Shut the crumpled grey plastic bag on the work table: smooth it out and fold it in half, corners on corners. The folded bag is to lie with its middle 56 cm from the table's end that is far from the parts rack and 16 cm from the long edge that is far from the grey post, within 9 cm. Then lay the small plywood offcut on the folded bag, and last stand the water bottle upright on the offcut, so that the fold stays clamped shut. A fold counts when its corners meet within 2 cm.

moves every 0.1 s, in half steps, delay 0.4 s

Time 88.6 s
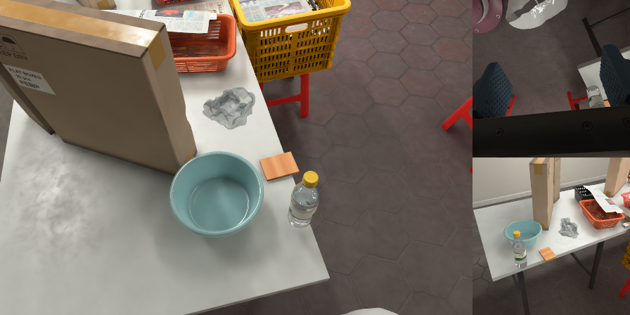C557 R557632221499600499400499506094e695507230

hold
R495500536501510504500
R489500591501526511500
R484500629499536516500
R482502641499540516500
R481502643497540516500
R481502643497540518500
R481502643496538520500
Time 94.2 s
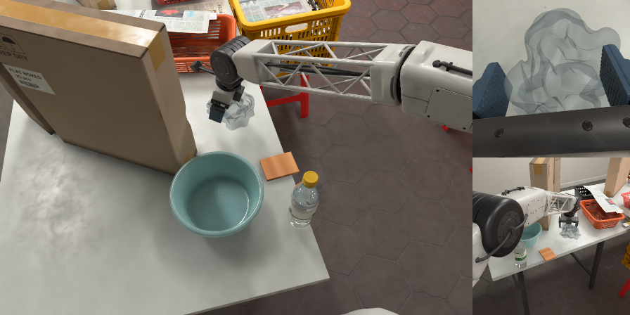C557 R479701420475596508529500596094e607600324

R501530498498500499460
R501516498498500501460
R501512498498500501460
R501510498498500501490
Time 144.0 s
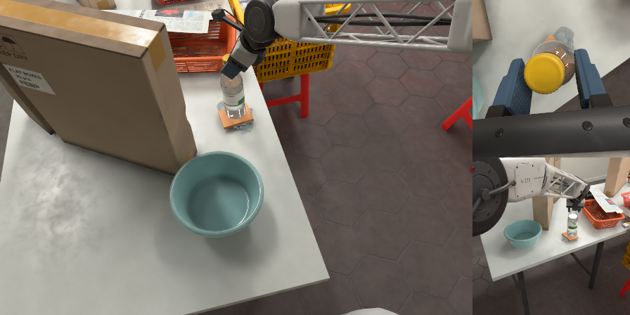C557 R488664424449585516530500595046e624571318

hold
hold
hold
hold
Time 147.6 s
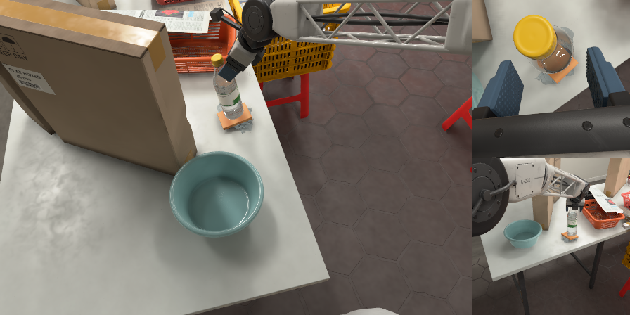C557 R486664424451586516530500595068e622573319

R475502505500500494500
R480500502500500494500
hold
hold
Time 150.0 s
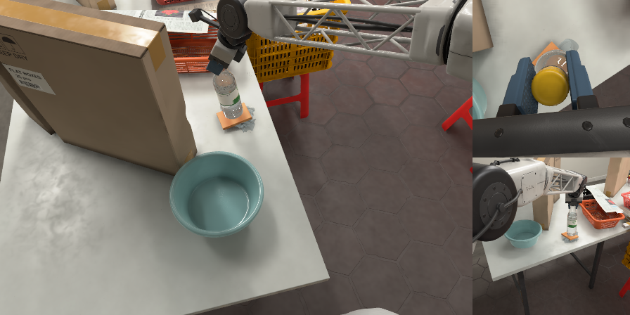C557 R478664426458590514529498596031e615581321

R520496496503500511500
R522496496502498513500
R522496496503500511500
R523496499503500511500
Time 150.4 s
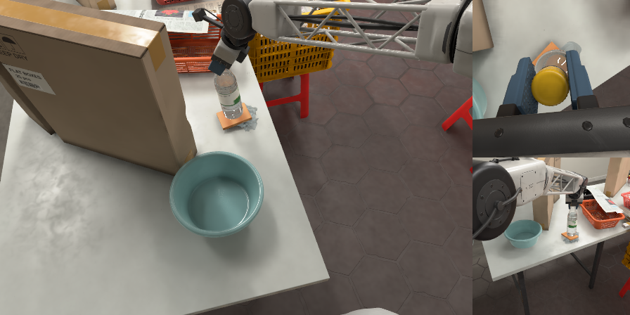C557 R480664425454588515529499596031e618577320

R521496498501500511500
R515498498500500506500
R505500497
hold
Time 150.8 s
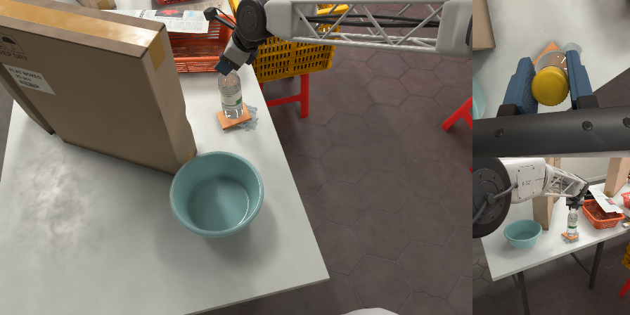C557 R484663425447583517529499596031e623572318

hold
hold
hold
hold
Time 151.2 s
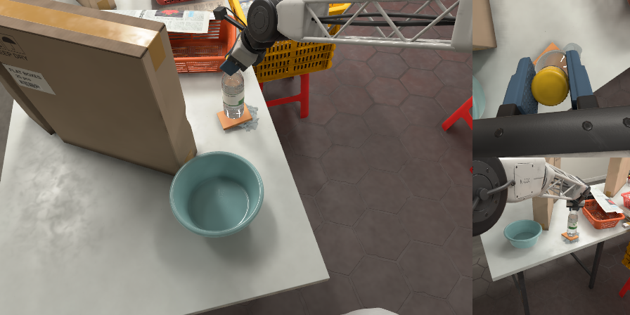C557 R486663424443580517529500596031e625570318

R500490500
R500482500
R500476500
R500474500
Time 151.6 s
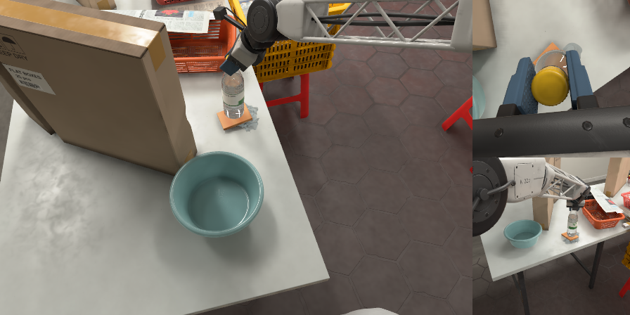C557 R486663424443580517529500596031e625571318

R500472500
R500474500
R500482500
hold
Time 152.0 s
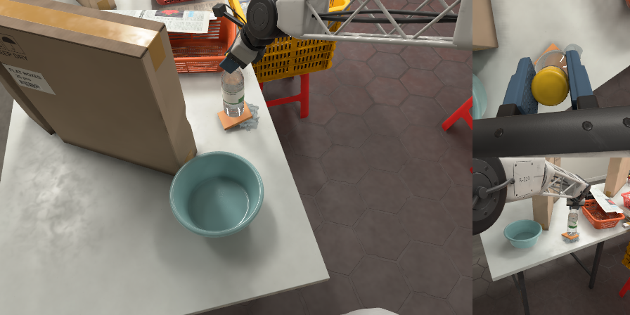C557 R486660424443581517529500596031e626569317

hold
hold
hold
hold
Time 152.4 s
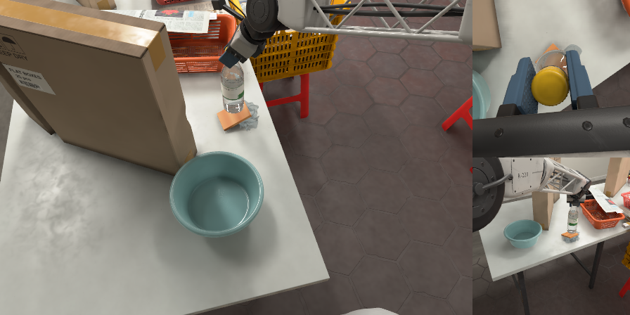C557 R486656424443581517529500596031e626568317

hold
hold
R511488478
R520482456
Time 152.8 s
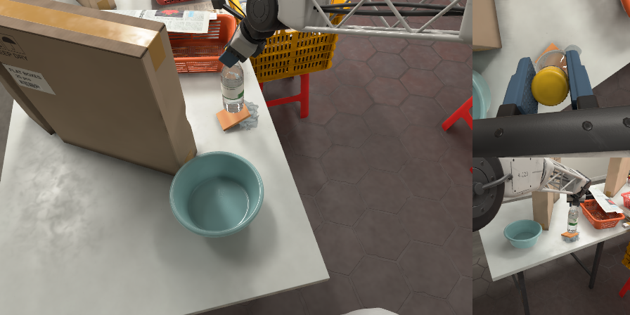C557 R486656424443581517529500596031e626568317

R526480437500498500500
R530496430500496500500
R532500424500496500500
R533504420500496500500
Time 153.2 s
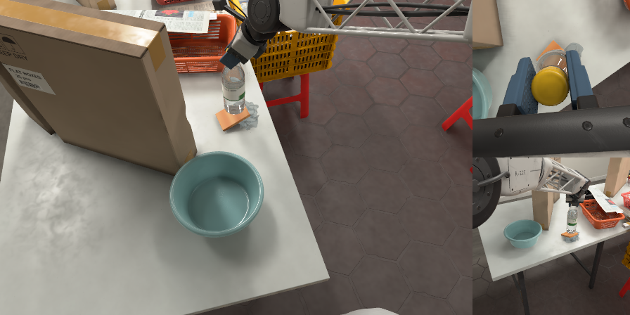C557 R488654420443580517529500596031e628564314

R532506418500494500500
R533504420
R532506422500496500500
R531508426498496499500
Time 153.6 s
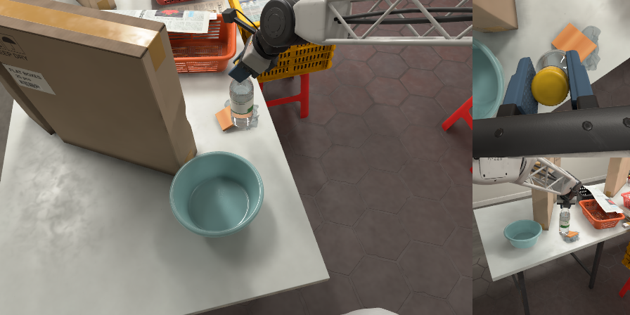C557 R494654404442580516527500596031e635554304

R524516441499496498500
R517520457500496500500
R509534478500498500500
R505536491
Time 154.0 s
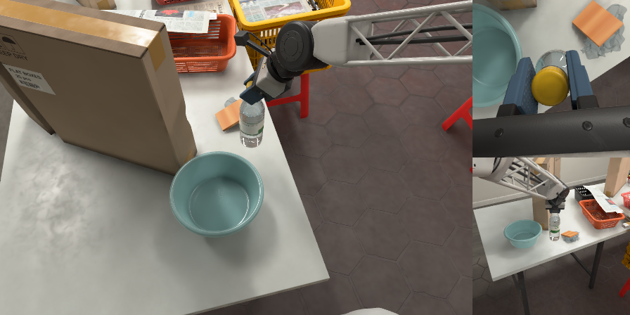C557 R501656388442580514523500597031e641547295

R502534499
R502526501
R500518500
R500512500
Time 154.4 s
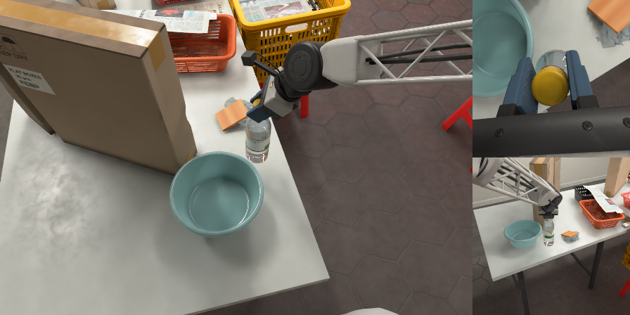C557 R503662382442580513522500598031e642547293

R500504500
hold
hold
R500500500
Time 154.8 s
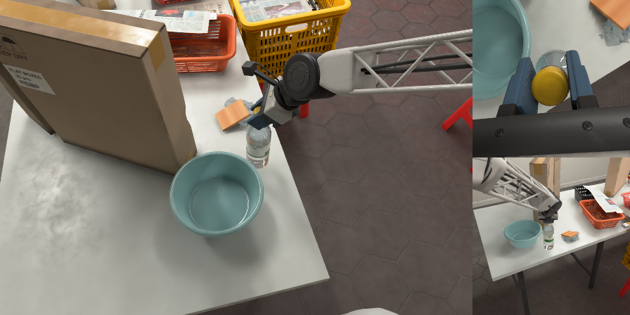C557 R503667382442580513522500598031e640548294

R500502500
hold
hold
R500498500
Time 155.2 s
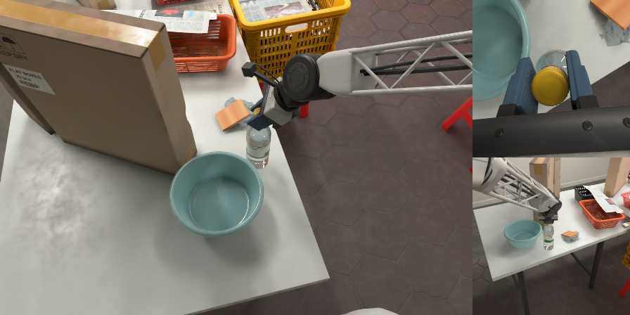C557 R503667382442580513522500598031e640549294

hold
hold
hold
R500500500500500500540
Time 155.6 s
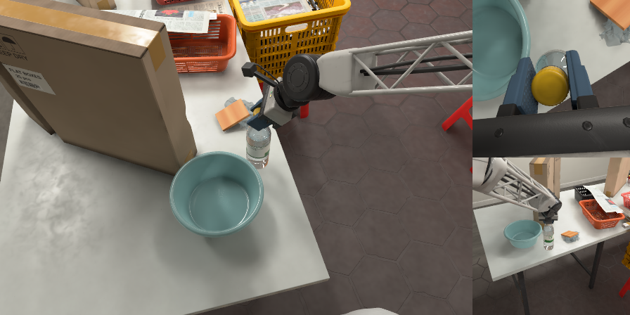C557 R503667382442580513522500598031e640549294

R500502500500500500540
R500504500500500500540
R502504501500500500540
R500502500500500500540
R500500500500500500527
hold
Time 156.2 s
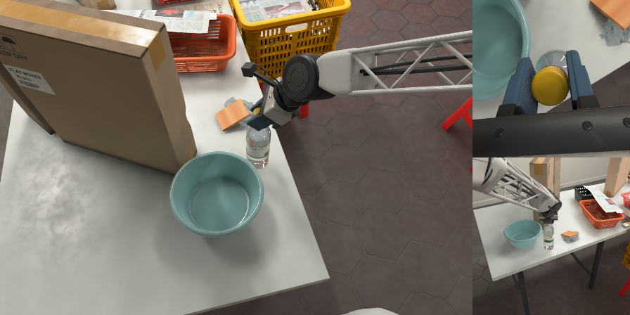C557 R503667382442581513522500598045e640549294

hold
hold
hold
R500498500
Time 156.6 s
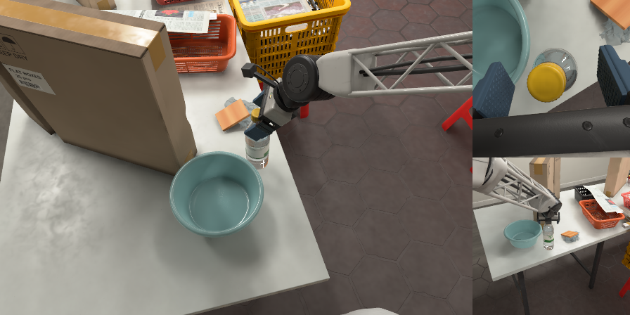C557 R503668382442581513522500598094e640549294

hold
R500486500
R500458500
R499432502
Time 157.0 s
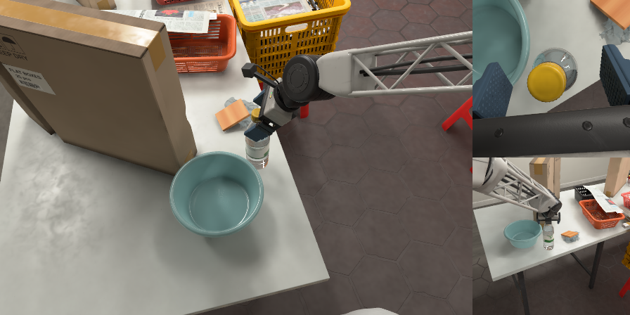C557 R503668382442581513522500598094e640549294

R498430508
R495444524500496500500
R488468546501484498500
R483490568501476498500
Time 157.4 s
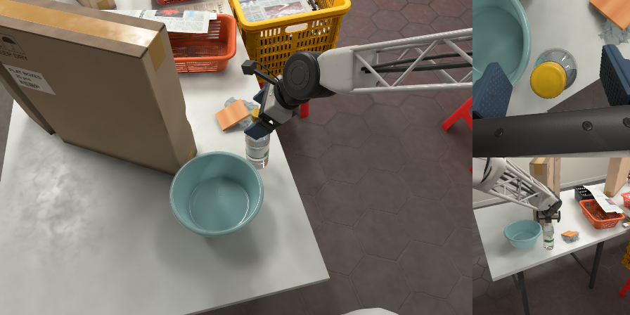C557 R503662382442580513522500598094e642546293

R477504581501472498500
R477514587499472498500
R477524587499472498500
R478530579500472500500
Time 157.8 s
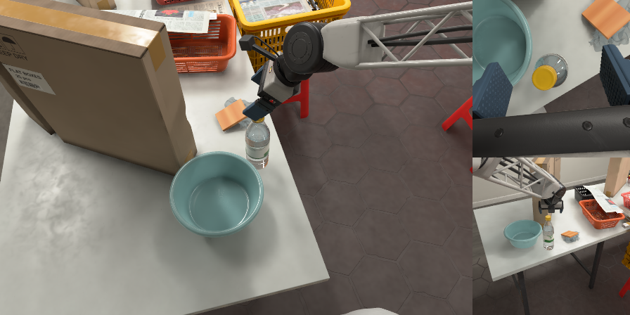C557 R502652389442581509515500599094e641547298

R478542566500474500500
R479556554500476500500
R480566544500478500500
R481574534500478500500
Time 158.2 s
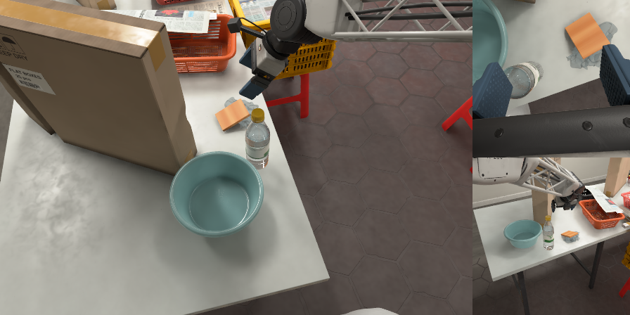C557 R497655407443582497495500600094e634561312

R481582528499478502500
R484570524499482502500
R491540514
hold
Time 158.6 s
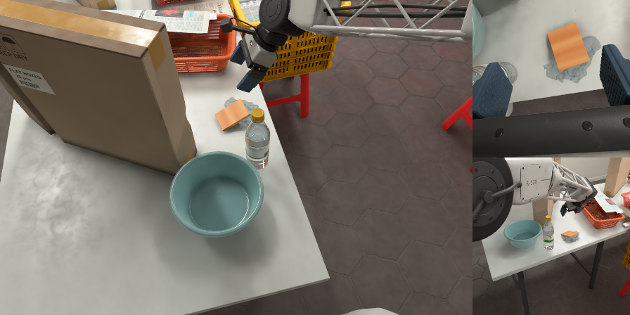C557 R493667418445582487477500597094e626576324

hold
hold
R528524511500498500460
R558546524500496500460
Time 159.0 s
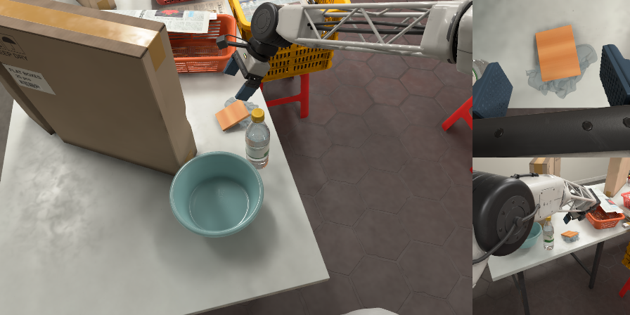C557 R490678422446582481467500594094e623584329

R572560531500494500460
R567556527500494500500
R558560522500496500500
R545558518500496500467
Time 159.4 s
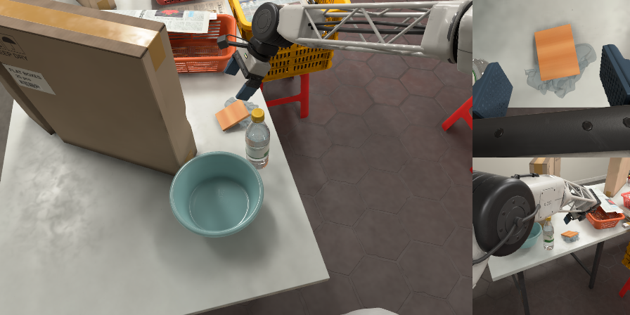C557 R494682423446582481466500594094e625584331

R526558510
R513554506
R504554501
R498554499
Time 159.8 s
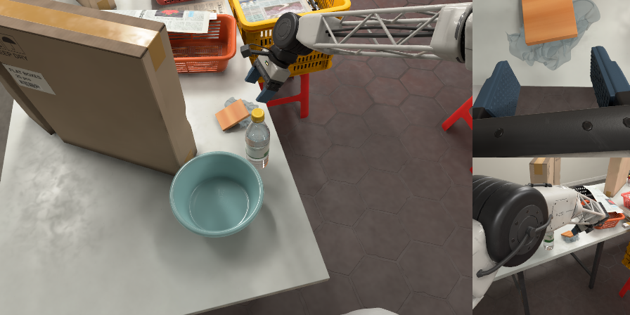C557 R507694428446582479463500593061e629587335

R493540496
R485522493
R481508492
R480504492
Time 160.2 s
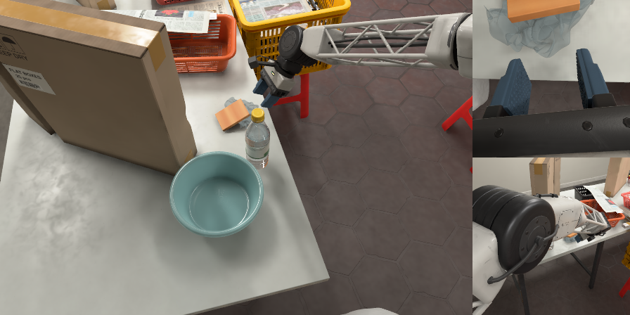C557 R510706429447582478462500593050e628592338

R478500491
R478500491
R478500491
R478498491
